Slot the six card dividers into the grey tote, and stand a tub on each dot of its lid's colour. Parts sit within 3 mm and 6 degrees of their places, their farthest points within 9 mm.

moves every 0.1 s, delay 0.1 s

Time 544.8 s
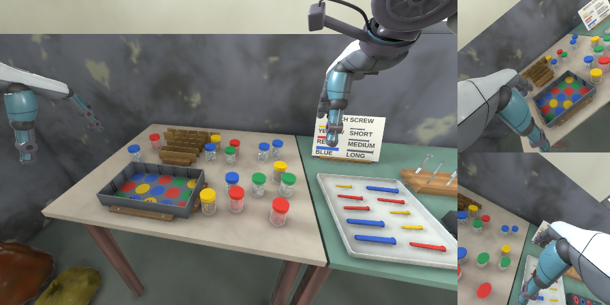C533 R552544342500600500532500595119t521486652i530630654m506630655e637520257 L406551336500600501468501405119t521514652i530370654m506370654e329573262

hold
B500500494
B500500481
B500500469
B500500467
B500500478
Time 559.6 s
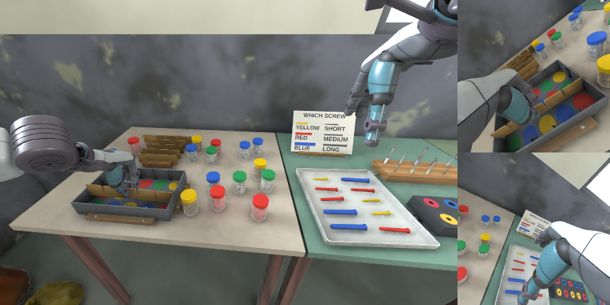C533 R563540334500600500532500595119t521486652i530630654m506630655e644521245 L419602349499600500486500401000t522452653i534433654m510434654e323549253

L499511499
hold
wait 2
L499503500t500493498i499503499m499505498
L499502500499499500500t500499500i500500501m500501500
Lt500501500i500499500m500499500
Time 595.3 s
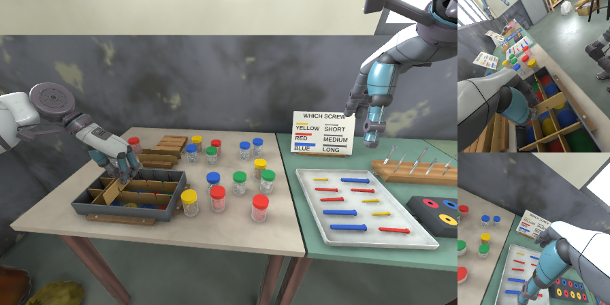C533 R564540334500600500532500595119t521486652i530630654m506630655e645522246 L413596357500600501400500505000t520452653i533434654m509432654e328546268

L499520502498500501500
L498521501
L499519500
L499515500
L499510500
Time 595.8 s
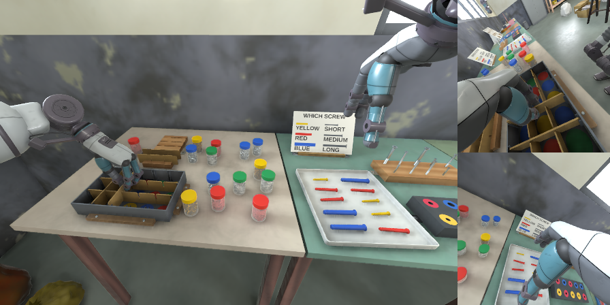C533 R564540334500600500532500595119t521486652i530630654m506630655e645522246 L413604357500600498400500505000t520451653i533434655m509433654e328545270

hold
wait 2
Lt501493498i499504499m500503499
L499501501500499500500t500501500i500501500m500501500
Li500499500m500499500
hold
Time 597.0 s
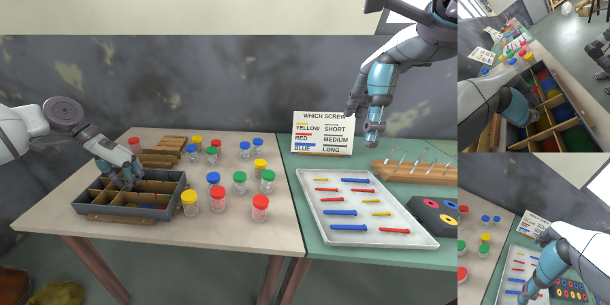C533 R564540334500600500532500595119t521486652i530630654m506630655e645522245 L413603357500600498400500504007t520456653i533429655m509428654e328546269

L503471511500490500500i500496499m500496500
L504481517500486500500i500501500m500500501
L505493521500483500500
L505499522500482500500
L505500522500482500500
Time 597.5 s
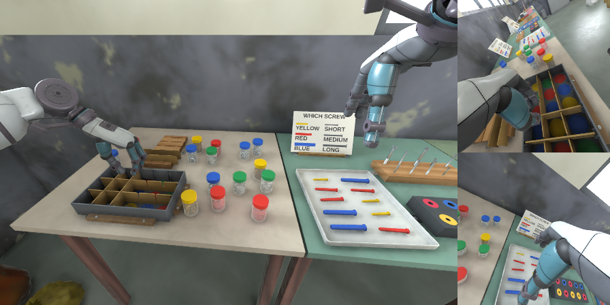C533 R564540334500600500532500595119t521486652i530630654m506630655e645522246 L415593365500600498402500481019t521462653i533422655m509422654e329544270

L505501521501482500500
L505501521501481501500
L505501522501481501500
L506501522501482500500
L506501522502482500500
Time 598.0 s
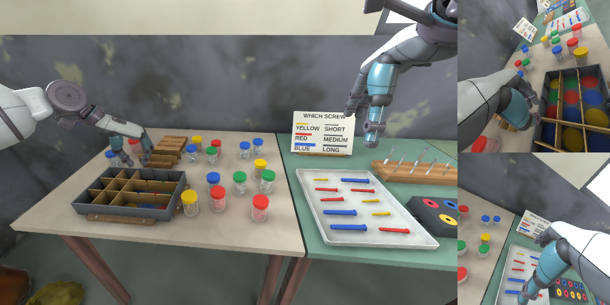C533 R564540334501600500532500595119t521486652i530630654m506630655e645522246 L417593377500600498414499449019t521462653i533422655m509422655e330542274

L505501521502482500500e504500508
Re501502501 L505501521501481500500e505500509
Re501501500 L505501522501481501500e506498511
L506501522501482501500e506494513
Re501500500 L506502521501482501500e507495513
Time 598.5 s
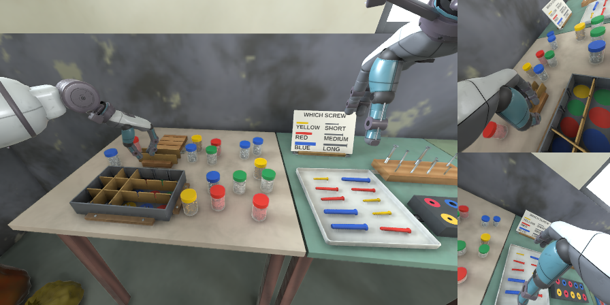C533 R563539334501600500532500595119t521486652i530630654m506630655e645521245 L420592388500600498436499423019t521462653i533422655m509422655e333539279

L506501521501482501500
L505502522501481500500
L505501522501481500500
L505501522501482501500
L506501522501482501500
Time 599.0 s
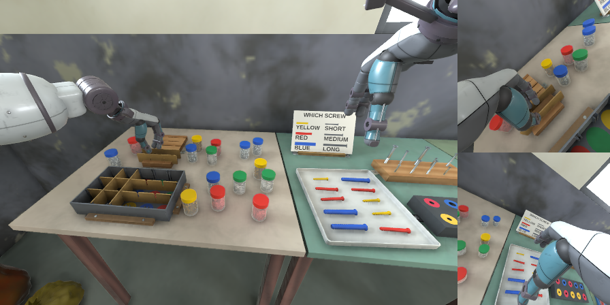C533 R563539334501600500532500595119t521486652i530630654m506630655e645522246 L422593400501600499465499406019t521462653i533422655m509422655e337536287

L506502521501482501500e513495520
L504502517501485501500
L502502512501489501500
L501501506501494501500
L501500502
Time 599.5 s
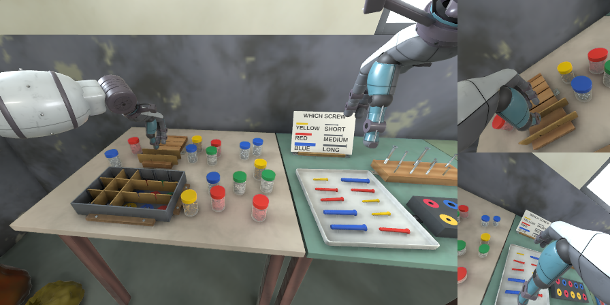C533 R564540334501600500532500595119t521486652i530630654m506630655e645522246 L424594409500600500491500400019t521462653i533422655m509422655e344534296

hold
hold
L500512499t500499500i500502500m500502500
L500522498t500496500i500505500m500505500
L500524499i500505500m500505500
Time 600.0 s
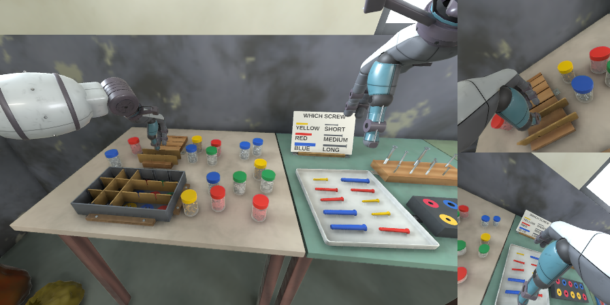C533 R564540334500600500532500595119t521486652i530630654m506630655e645522246 L424598409500600500491500400018t521461653i533423655m509423655e344534297

L500517500t500496500i500506500m500505500
L500509500t500496500i500506500m500505500
Li500506500m500505500
Lt500496500i500506500m500505500
Lt500496501m500505500
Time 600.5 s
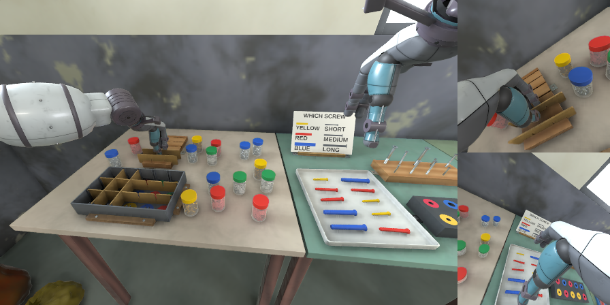C533 R564540334500600500532500595119t521486652i530630654m506630655e645522246 L425603409500600500491500400003t522455653i533432655m509431655e344535297

Lt500498500i500502499
Lt500495498i499504498m500502498
Lt501489496i499506498m499504497
Lt501485494i498508497m499506496
hold
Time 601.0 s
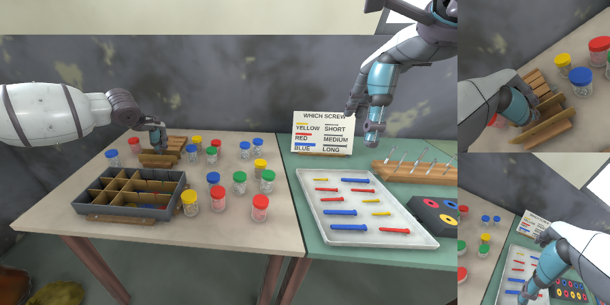C533 R564540334500600500532500595119t521486652i530630654m506630655e645522246 L425603409500600500491500400000t522453653i534434655m509434654e344535297

L500498500t501486495i498509497m500507497
L500489500
L500478500
L500470498499501500500
L500468496499504500500
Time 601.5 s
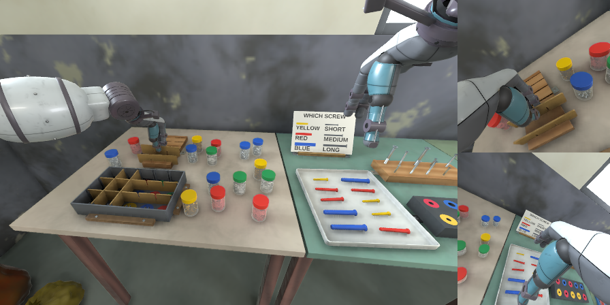C533 R564540334500600500532500595119t521486652i530630654m506630655e645522245 L425597409500600500491500400000t522453653i534436655m509435654e344534297

L500477490500509500500
L501489484500514500500
L500497480500517500500
L500499479500518500500
L501500478499518499500
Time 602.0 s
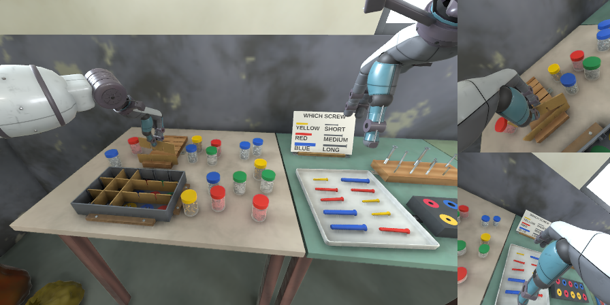C533 R564540334500600500532500595119t521486652i530630654m506630655e645522245 L425589401499600501469500405000t522453653i534436655m509435654e340534291

L501500478499518499500
L501500478500518499500
L501501478499518500500
L501501479499519500500
L501501479499519499500
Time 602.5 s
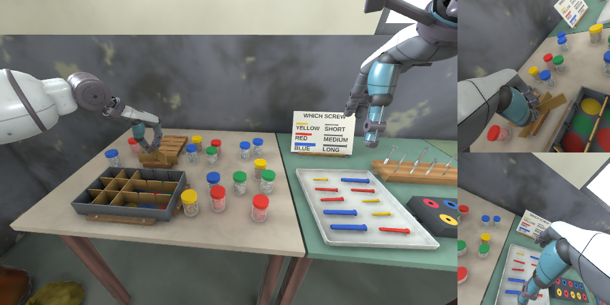C533 R564540334500600500532500595119t521486652i530630654m506630655e645522246 L425589390499600501440500420000t522453653i534436655m509435654e335537283

L501500478499518499500
L501500478499518500500t502485495m499506497
L501500478499518500500
L501500479499518500500
L500500479499519500500
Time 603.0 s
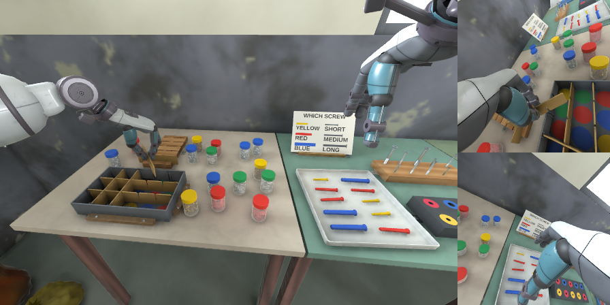C533 R564540334500600500532500595119t521486652i530630654m506630655e645522246 L426589378500600501417500445000t522453653i534436655m509435654e332540278

L500501478499519500500
L501501478499518499500
L501500478499518500500
L501500478499519500500
L501500478499519500500
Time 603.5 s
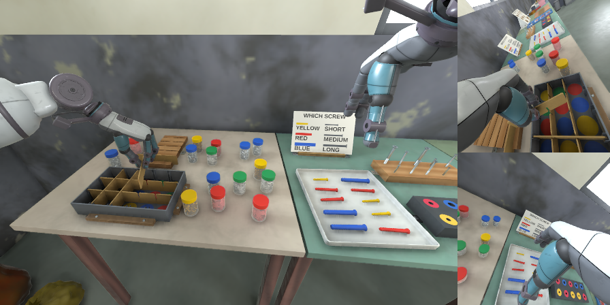C533 R564540334500600500532500595119t521486652i530630654m506630655e645522246 L426589367500600501403500476000t522453653i534436655m509435654e331541275

L501501479499518500500
L501500480499517500500
L501500483499514500500
L500500487499511500500
hold
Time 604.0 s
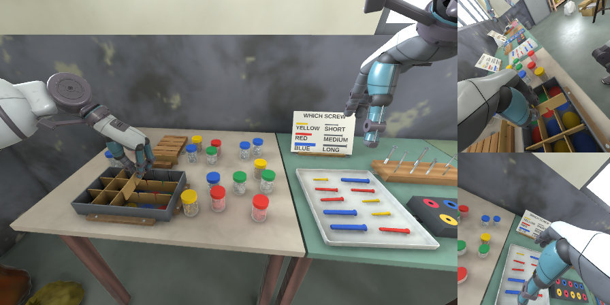C533 R564540334500600500532500595119t521486652i530630654m506630655e645522246 L427589356500600501400500505000t522453653i534436655m509435654e331541275

L500500498499502500500
hold
L500500500499500501500
hold
hold
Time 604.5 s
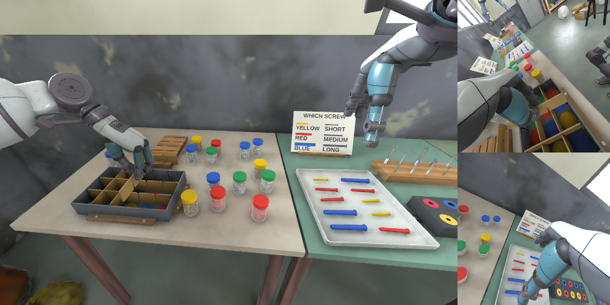C533 R564540334500600500532500595119t521486652i530630654m506630655e645522246 L427589355500600500400500509000t522453653i534436655m509435654e331541275

L502504501502499500500
L503507501503497499500
L502509500
L500509499501499500500
L500508498
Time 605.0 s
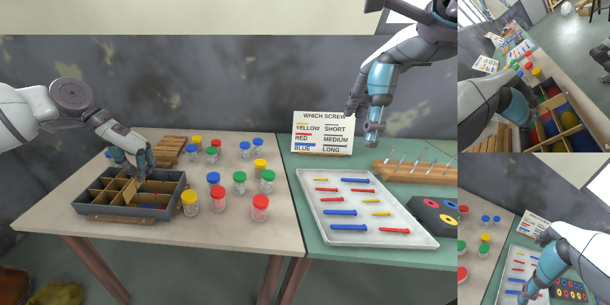C533 R564540334500600500532500595119t521486652i530630654m506630655e645522246 L428592356500600502400500506000t522453653i534436655m509435654e330542274

L500506497
L499505498499500500500
L499507500497500500500
L500512502496500500500
L499516503497500500500
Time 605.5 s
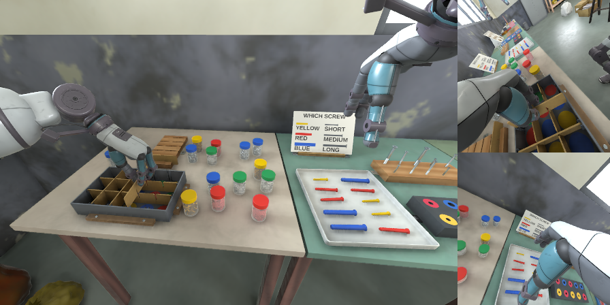C533 R564540334500600500532500595119t521486652i530630654m506630655e645522246 L428596355500600500400500506000t521453653i534436655m509435654e330542274

L498519502
L498519500
L498518500
L498516500
L499511500
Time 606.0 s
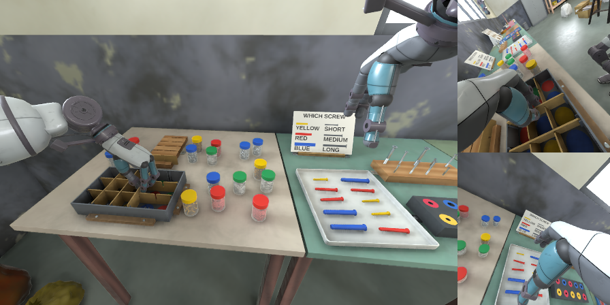C533 R564540334500600500532500595119t521486652i530630654m506630655e645522246 L427604356500600499400500506000t522453653i534435655m509435654e331542276

L499506500t503485495
hold
hold
L499502500499500501500t502492498i499504499m499503499
L499502500499499501500t499500500i500501500m500501500
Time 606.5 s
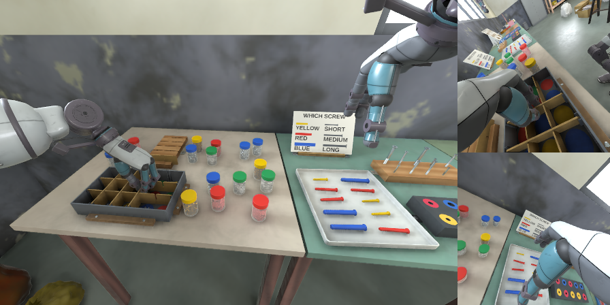C533 R564540334500600500532500595119t521486652i530630654m506630655e645522246 L427605356500600499400500506000t522453653i534435655m509434654e331542276

Lt500501500i500499500m500499500
L499502500
Lt500501500i500499500m500499500
L499499500i500499500m500499500
L499489500t500505499i500495499m500495499
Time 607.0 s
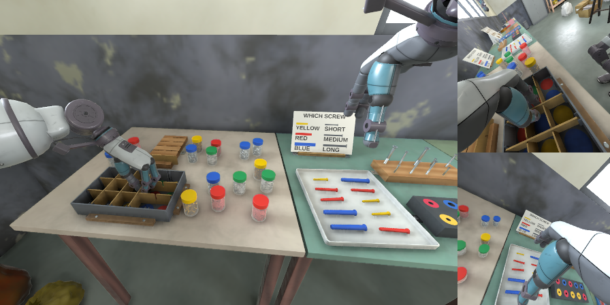C533 R564540334500600500532500595119t521486652i530630654m506630655e645522246 L427605356499600498400500505002t521455653i534433655m509432654e331542276

L500478501500499500500t500508500i499492498m500489499
L500472505500495500500i499486499m500490500
L500473510500490500500t500503501i500492500m500495501
L499482515500486500500i500497501
L499492518500483500500t500499500
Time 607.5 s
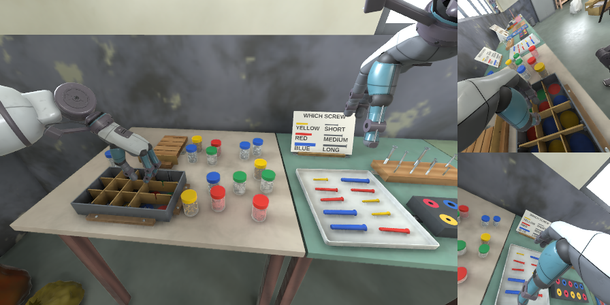C533 R564540334500600500532500595119t521486652i530630654m506630655e645522246 L427594358500600498400500495021t521463653i533421654m509422654e331541275

L498499519501482500500i500501500
L498501518501482500500
L499501518501481500500
L499501518501481501500
L499501518501482501500
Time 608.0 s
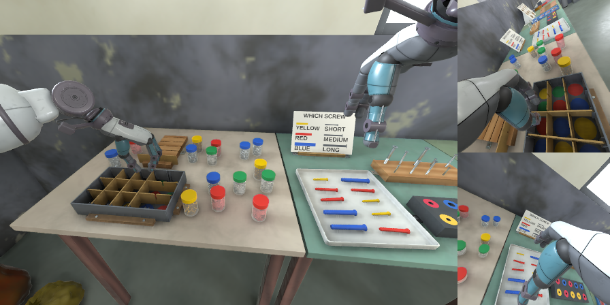C533 R564540334500600500532500595119t521486652i530630654m506630655e645522246 L426593368500600498407500462019t521462653i533422654m509422654e331541275

L499501518501482500500
L499501518501481500500
L499501518501481500500
L499501518501481501500
L499502518501482501500
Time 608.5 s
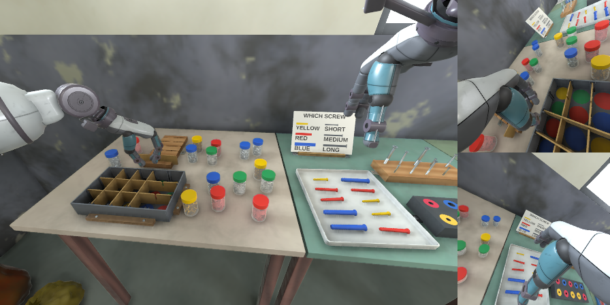C533 R564540334501600500532500595119t521486652i530630654m506630655e645522246 L425593378501600498426499433019t521462653i533422654m509422654e331540276

L499501518501482501500
L499501518501482501500
L499501518501481501500
L499501519501481501500
L499501519501481501500e506496513
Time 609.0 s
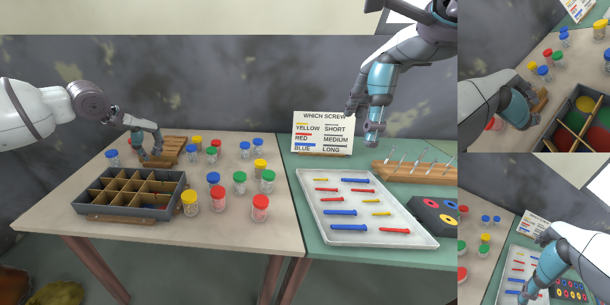C533 R564540334501600500532500595119t521486652i530630654m506630655e645522246 L425594388500600499453499412019t521462653i533422654m509422654e334537281

L500501518501482501500
L499502518501482501500
L499501518501482501500
L499501514501485501500
L500501510501489501500
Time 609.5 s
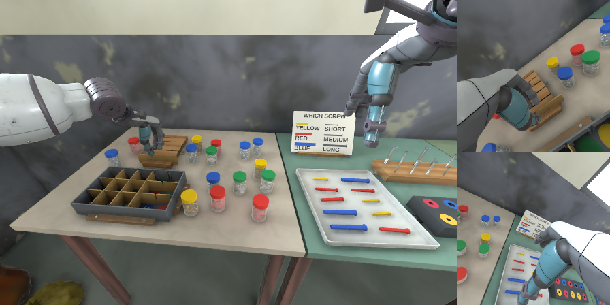C533 R564540334501600500532500595119t521486652i530630654m506630655e645522246 L424594397500600499484499401019t521462653i533422654m509422654e338534288

L500501505
hold
L500500500500500500500
L500500500
L500502500t500499500i500501500m500502500
L499511499t500496500i500504500m500505500
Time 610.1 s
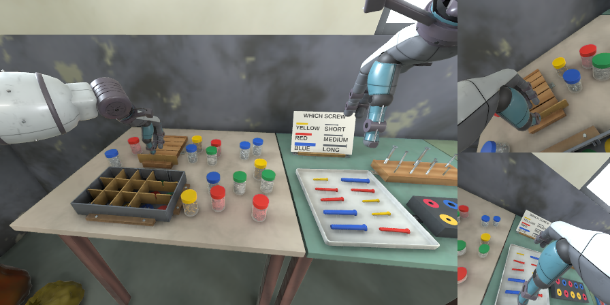C533 R564540334500600500532500595119t521486652i530630654m506630655e645522246 L424594400500600500491500400019t521462653i533422654m509422654e340532291

L498521498m500505500
L498522499t500496500i500504500m500505500
L500517499t500496500i500504500m500505500
L500509500t500496500i500504500m500505500
L500503500t500496500i500505500m500505500
